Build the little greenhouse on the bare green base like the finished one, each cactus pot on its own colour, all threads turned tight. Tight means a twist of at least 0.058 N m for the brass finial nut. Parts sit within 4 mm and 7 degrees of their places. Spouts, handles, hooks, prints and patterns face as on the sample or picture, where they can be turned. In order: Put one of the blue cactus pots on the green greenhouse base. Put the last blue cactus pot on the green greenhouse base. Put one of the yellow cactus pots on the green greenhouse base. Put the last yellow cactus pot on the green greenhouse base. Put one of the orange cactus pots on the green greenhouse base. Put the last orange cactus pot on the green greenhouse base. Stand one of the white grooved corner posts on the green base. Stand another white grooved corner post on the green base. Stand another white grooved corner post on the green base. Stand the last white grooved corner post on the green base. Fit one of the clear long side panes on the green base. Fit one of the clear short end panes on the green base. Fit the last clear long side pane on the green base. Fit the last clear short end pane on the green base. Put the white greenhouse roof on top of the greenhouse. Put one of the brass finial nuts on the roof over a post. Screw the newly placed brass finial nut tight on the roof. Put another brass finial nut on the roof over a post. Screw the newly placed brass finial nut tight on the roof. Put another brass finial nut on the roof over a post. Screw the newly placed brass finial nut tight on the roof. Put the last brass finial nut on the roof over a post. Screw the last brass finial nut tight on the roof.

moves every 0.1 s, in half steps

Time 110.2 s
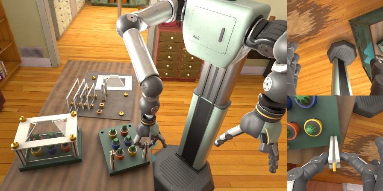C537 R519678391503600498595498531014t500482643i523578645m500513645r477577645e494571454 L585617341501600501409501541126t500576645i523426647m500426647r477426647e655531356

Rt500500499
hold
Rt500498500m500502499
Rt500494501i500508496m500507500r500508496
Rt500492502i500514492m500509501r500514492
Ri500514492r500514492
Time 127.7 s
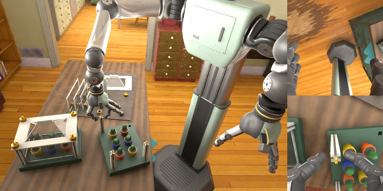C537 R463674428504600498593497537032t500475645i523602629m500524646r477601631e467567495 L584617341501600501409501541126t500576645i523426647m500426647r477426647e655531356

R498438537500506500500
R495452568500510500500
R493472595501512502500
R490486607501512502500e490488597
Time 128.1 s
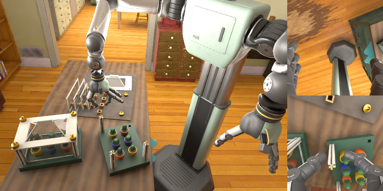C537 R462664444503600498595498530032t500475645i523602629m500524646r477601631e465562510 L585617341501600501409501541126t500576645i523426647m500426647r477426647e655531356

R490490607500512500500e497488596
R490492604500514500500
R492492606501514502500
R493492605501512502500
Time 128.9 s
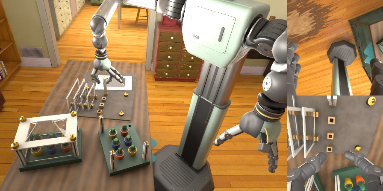C537 R457662487501600498599500511032t500475645i523602629m500524646r477601631e472563555 L584617341501600501409501541126t500576645i523426647m500426647r477426647e655531356

R492500600501512502500
R494502589501510502500
R494504576501510502500
R495506562501508502500
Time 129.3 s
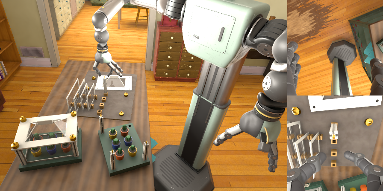C537 R455663508499600498600501502032t500475645i523602629m500524646r477601631e481566571 L584617342501600501409501541126t500576645i523426647m500426647r477426647e655531356

R497508548500506500500
R499512528500504500500
R501514512
hold
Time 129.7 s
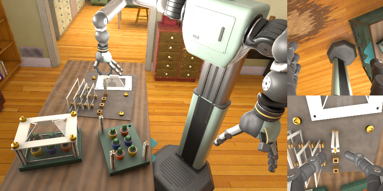C537 R454665514499600498600501500032t500475645i523602629m500524646r477601631e485567576 L584617342501600501409501541126t500576645i523426647m500426647r477426647e654531356

hold
hold
hold
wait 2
R502500499
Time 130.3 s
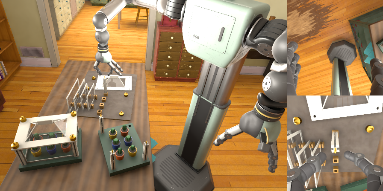C537 R454666514499600498600501500032t500475645i523602629m500524646r477601631e485567576 L584617342501600501409501541126t500576645i523426647m500426647r477426647e654531356

R503500498
hold
hold
hold
R502506503
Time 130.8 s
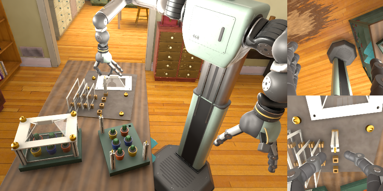C537 R454666513499600498600501500032t500475645i523602629m500524646r477601631e485567576 L584617341501600501409501541126t500576645i523426647m500426647r477426647e654531356

R502518503501498502500
R504530502
R504538502500498500500
R503536500
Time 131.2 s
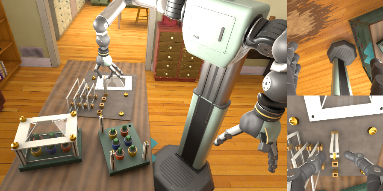C537 R455672514499600499600501501032t500475645i523602629m500524646r477601631e484568574 L584617342501600501409501541126t500576645i523426647m500426647r477426647e654531356

R501530502t500502500m500499500r500502498
R501520502m500497500
R503512500t500510497i500497503m500485496r500499500
R503506500t500501500i500501500m500499500r500502498
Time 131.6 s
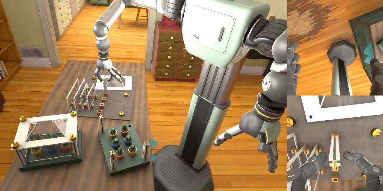C537 R455677513499600499600501501025t500477645i523602630m500520646r477600632e482569573 L584617342501600501409501541126t500576645i523426647m500426647r477426647e654531356

Rt500507498i500499501m500492498r500502498
Rt500497501i500501499m500506502
Rt500499501m500502502r500504496
Rt500502501m500499502
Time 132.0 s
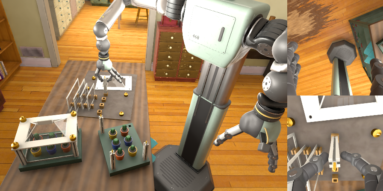C537 R455678514499600499600501501022t500479644i523600631m500519646r477599633e482569573 L584617342501600501409501541126t500576645i523426647m500426647r477426647e655531356

hold
Rt500504500m500495500
Rt500504500m500494500
Rt500499500m500499499
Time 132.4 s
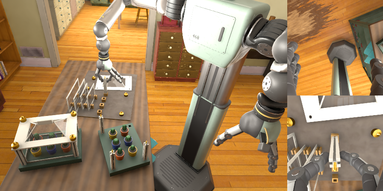C537 R455678513499600499600501501015t500482645i523601631m500515647r477598633e482569573 L584617342501600501409501541126t500576645i523426647m500426647r477426647e654531356

Rt500513495i500500499m500479490r500503498
Rt500526486i500498502m500462475r500499500
Rt500535478i500495504m500453462r500496503
Ri500494505m500454464r500494505
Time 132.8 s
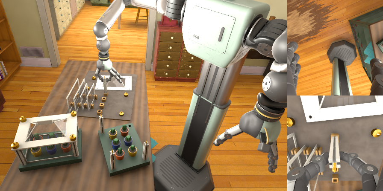C537 R455678514499600499600501501010t500485643i523596635m500512645r477596634e482569573 L584617342501600501409501541126t500576645i523426647m500426647r477426647e654531356

Rt500533480i500494505r500493505
Ri500494504r500493505
Rr500494504
R503494500i500498501r500493504
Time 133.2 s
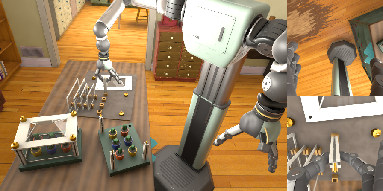C537 R455678514499600499600501501010t500485643i523586642m500513645r477589640e482569573 L584617342501600501409501541126t500576645i523426647m500426647r477426647e654531356

R503480500
R502462499
R505436493500498500500r500495502
R512418486498494501500
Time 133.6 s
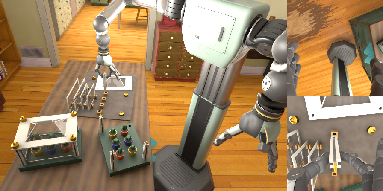C537 R455670513499600499600501502010t500485643i523584643m500513645r477583643e484568575 L584617342501600501409501541126t500576645i523426647m500426647r477426647e654531356

R529428459493492508500r500495502
R546448433487490513500
R556470415482488516500
R559484410477486516500
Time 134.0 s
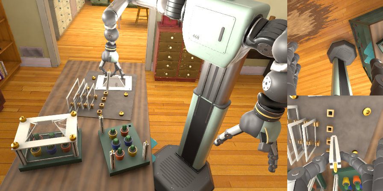C537 R465658497489599487599512510010t500485643i523584643m500513645r477579644e485567576 L584617342501600501409501541126t500576645i523426647m500426647r477426647e654531356

R560494412476486511500
R558500411479488506500
R556504410487488500500e454488435 Le497498500
R556506410497486492500e439482403
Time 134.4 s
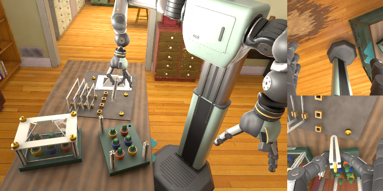C537 R477658477488596475597517518010t500485643i523584643m500513645r477579644e479566567 L584616342501600500409501541126t500576645i523426647m500426647r477426647e654531356

R553508410509486488500e430480366
R555514408519486485500e434480333
R552514408523488487500e452484316
R552516411527488489500e472490313
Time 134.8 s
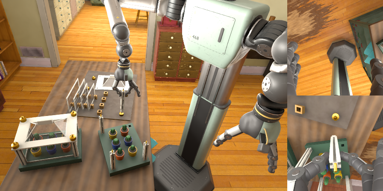C537 R489661457500599488596503529010t500485643i523584643m500513645r477579644e465562534 L584617341501600501409501541126t500576645i523426647m500426647r477426647e654531356

R551516419522488493500e491496334
R546520433518490496500
R534522453509492498500
R522522467503494498500
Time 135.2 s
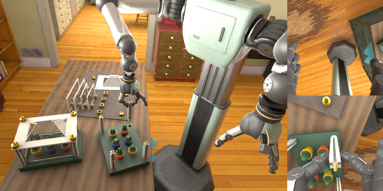C537 R498666443504600500593497535010t500485643i523584643m500513645r477579644e465563505 L585617341501600501409501541126t500576645i523426647m500426647r477426647e655531356

R510522484
R503518498
R501510504498500501500
hold
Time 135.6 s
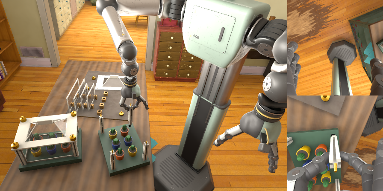C537 R499670442504600500593496536010t500485643i523584643m500513645r477579644e466565501 L584617341501600501409501541126t500576645i523426647m500426647r477426647e655531356

R500498503
hold
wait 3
R498500504
hold
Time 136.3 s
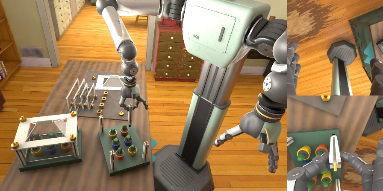C537 R498670442504600500593497536010t500485643i523584643m500513645r477579644e466565501 L584617341501600501409501541126t500576645i523426647m500426647r477426647e655531356

R501498504
hold
hold
R500504503
R500508503
